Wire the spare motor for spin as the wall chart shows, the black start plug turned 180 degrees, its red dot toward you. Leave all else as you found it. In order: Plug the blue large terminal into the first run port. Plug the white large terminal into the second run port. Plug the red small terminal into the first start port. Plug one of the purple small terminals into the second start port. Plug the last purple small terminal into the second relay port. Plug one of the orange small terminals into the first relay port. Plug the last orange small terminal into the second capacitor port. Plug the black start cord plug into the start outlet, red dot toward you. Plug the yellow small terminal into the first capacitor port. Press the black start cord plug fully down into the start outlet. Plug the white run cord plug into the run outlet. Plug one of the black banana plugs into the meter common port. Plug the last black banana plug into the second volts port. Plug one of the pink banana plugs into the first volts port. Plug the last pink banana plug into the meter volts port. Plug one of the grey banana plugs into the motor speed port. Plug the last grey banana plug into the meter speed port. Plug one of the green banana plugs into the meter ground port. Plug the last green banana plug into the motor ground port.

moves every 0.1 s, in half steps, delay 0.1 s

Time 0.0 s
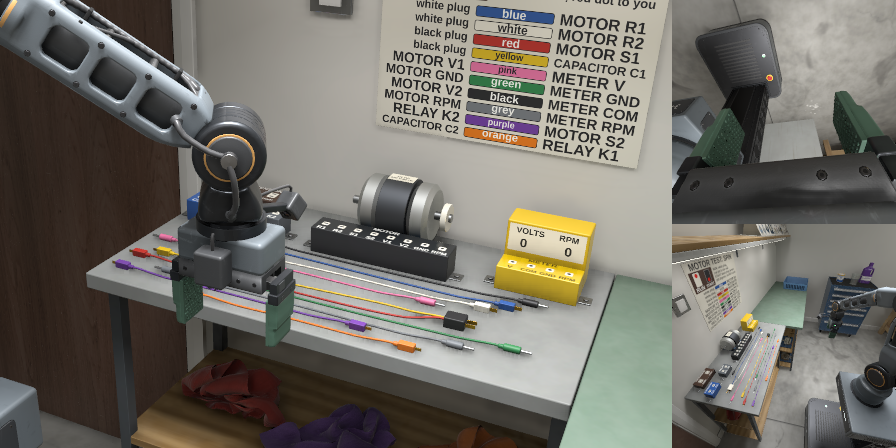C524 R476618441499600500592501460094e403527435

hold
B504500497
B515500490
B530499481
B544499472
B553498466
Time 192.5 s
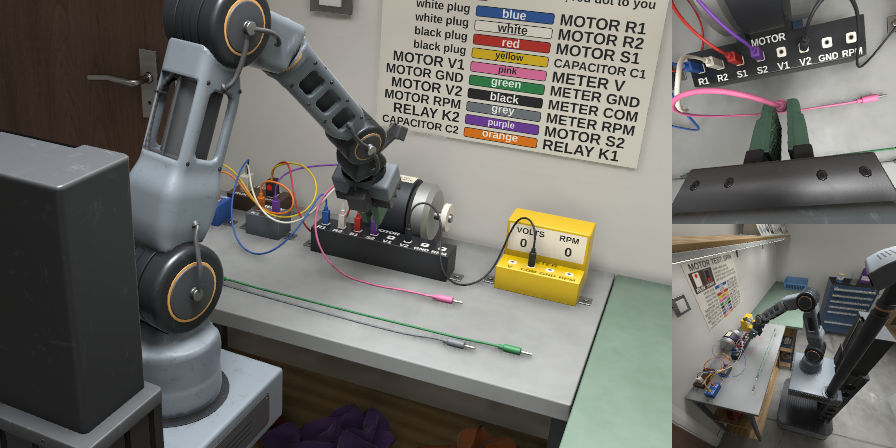C524 R522645576521586547591500458011e467550500

R528532568
R520516552
R512510531
R506514516
R502512507
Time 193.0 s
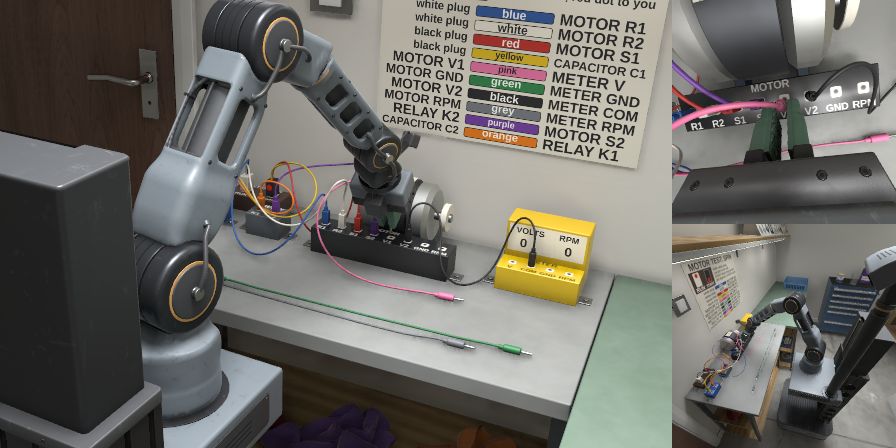C524 R529652590522585547591500459011e476558513

hold
hold
hold
hold
hold
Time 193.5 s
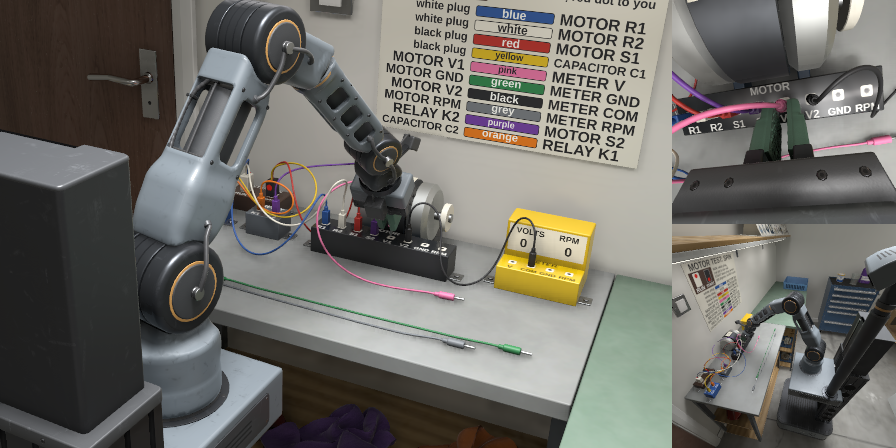C524 R529653590522585547591500459011e477559514

hold
hold
hold
R498502501509500496500
R498504501516500494500
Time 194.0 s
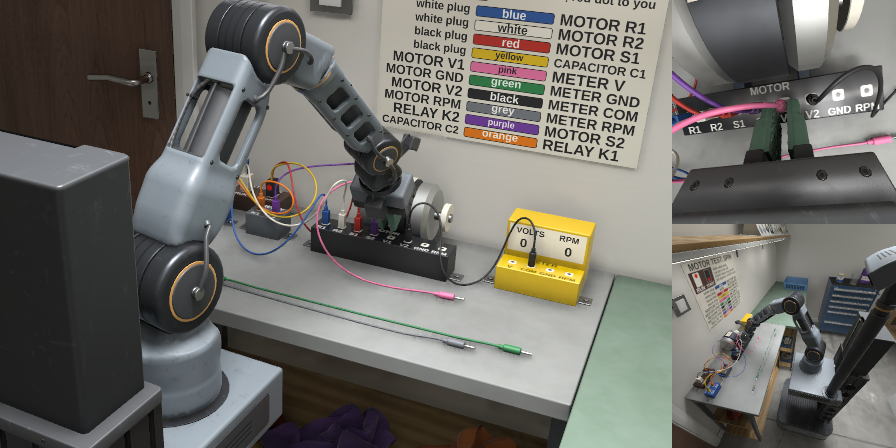C524 R529653590522585548591500459011e477559514

R501504498512500495500
R502504499505500497500
R500506500
R500508500
R500508500
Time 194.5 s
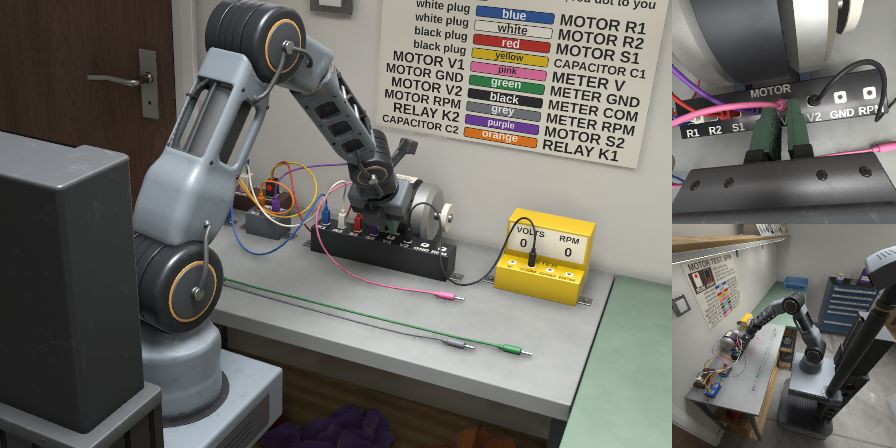C524 R529654590525580554591500459011e477558513

R500508500
R500510500
hold
hold
R500502500
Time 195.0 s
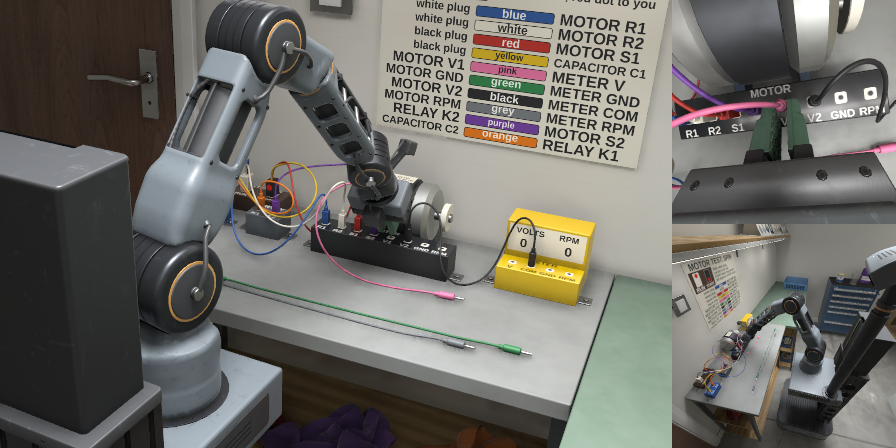C524 R529655591525580555591500459011e477559514

R501498498
R499496498
hold
R498502499
R500506500
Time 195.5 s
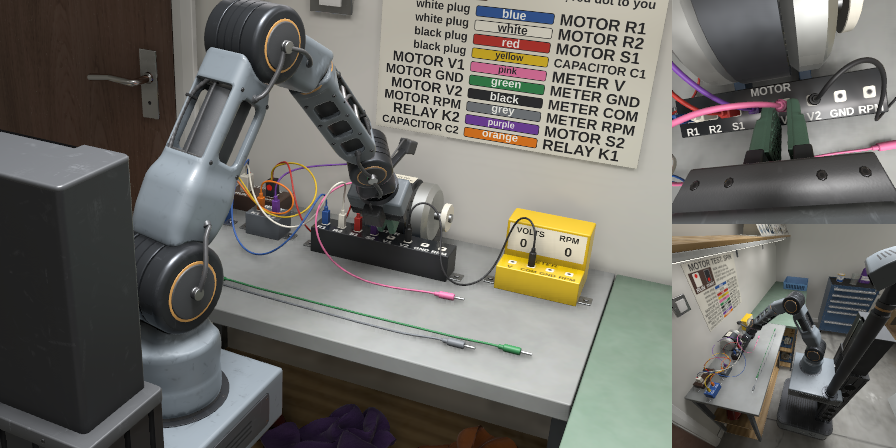C524 R528654590524580554591500459011e476558513

R500508500
R500510500
hold
hold
R500504500
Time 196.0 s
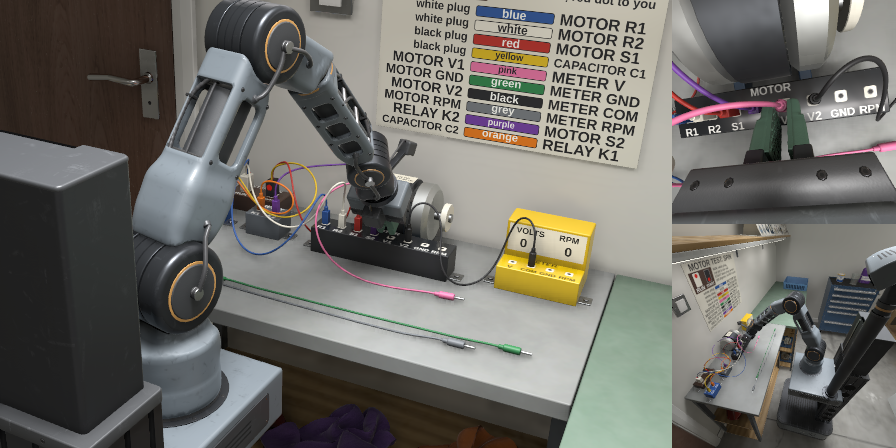C524 R528655590525580555591500459011e477558514

R500498500
R501496502
hold
R501502502
R501506502
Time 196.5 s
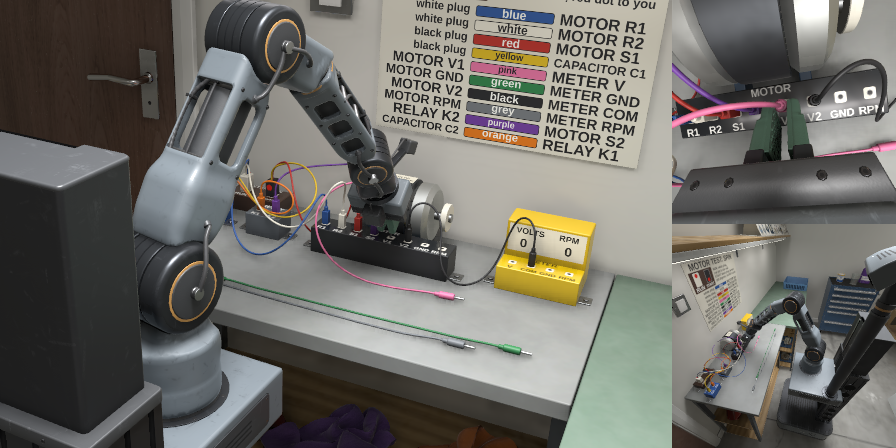C524 R529654590524580554591500459011e477558513

R502508501
R500508500
R500510500
hold
hold
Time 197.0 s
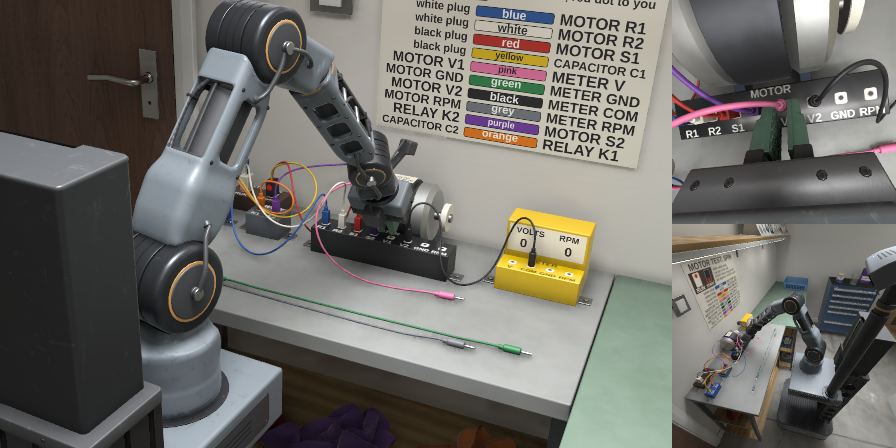C524 R529655591525580555591500459011e477559514

R500502500
R500498500
R501496502
R503496505
R501502502
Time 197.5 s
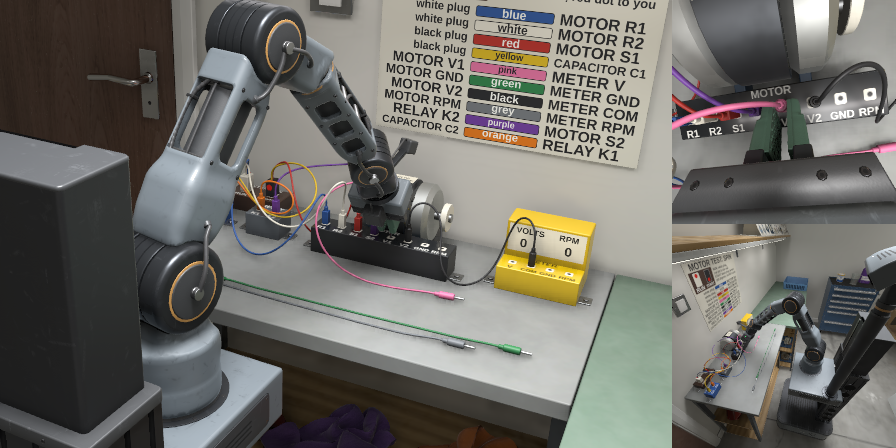C524 R529654591524580554591500459011e477559514

R500506500
R500508500
R500508500
hold
hold
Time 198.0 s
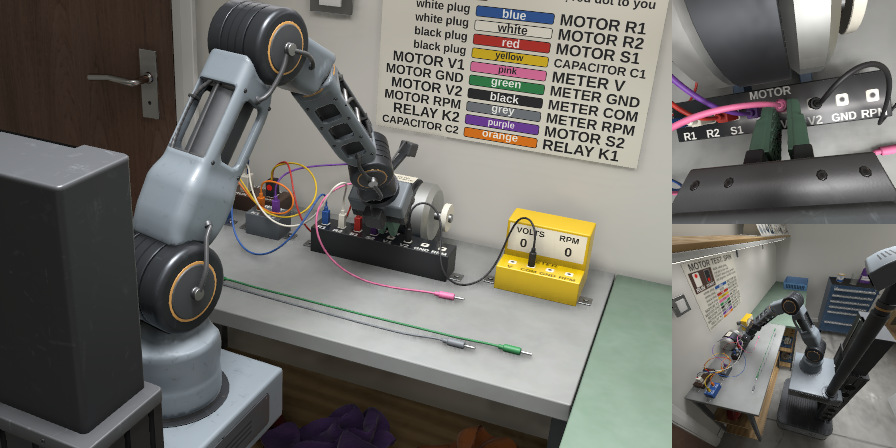C524 R529656591525580554591500459011e477559514

hold
R498502499504500499500
R499502496507500498500
R499504496
R499506496
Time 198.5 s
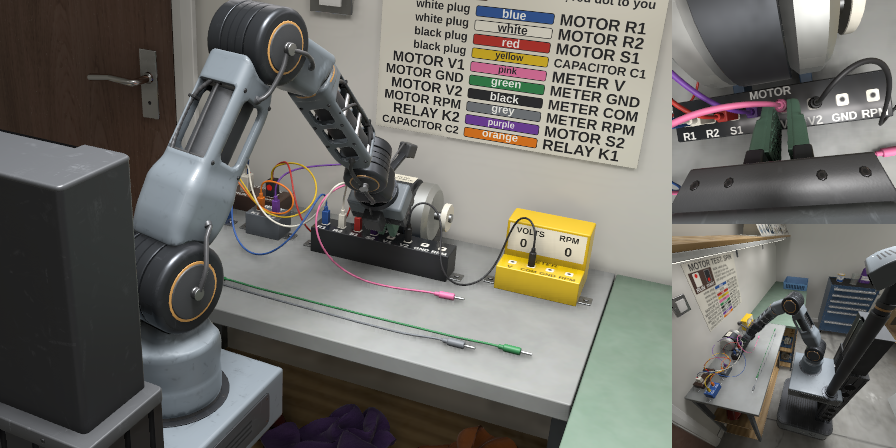C524 R529656591525578557591500459011e477559514

R499514496
R499524496498502499500
R499530496
R499532496
R499538498
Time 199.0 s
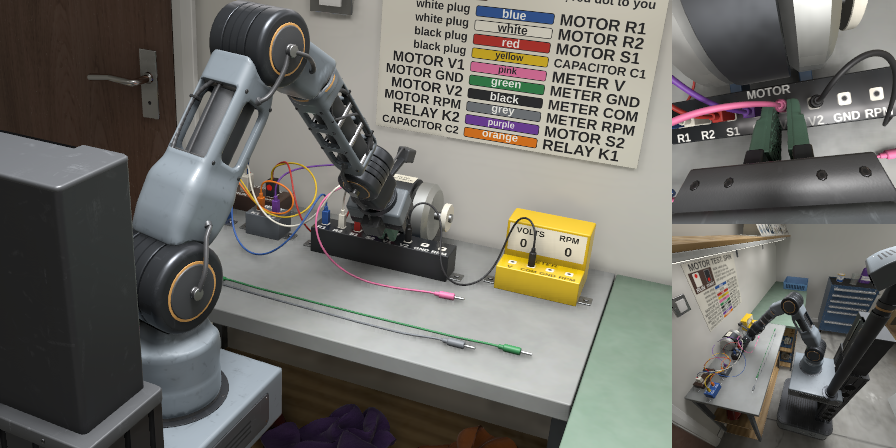C524 R529658591527577558591500458011e478560515

R499542498
R499540498
R499538498
R499526498
R499514498
